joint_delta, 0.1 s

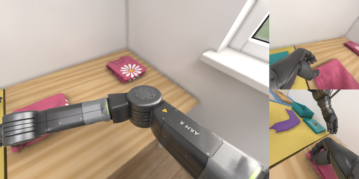R joints 86 -21 -90 76 -133 53 -125, 375 356 33, -3 23 -97, 57 80 17, 0, tips 15 43 122, 22 55 126, 4 55 124, -13 51 122, -28 52 110. L joints 82 88 -78 87 132 -45 10, 517 450 102, 11 -74 -67, -97 -22 9, 29, tips 15 -25 124, 21 -69 126, 4 -69 125, -13 -69 122, -28 -72 109. Torso joints 178. Base. Camera 163 -11 479, 67 -15 -73, -18 -98 3

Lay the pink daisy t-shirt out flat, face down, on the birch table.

R499500499500499499501500t502508497i498493497m500499499r500502500l500503500 L500500500500500500500501t500500500i500500500m500500500r500499500l500500500 B500500500
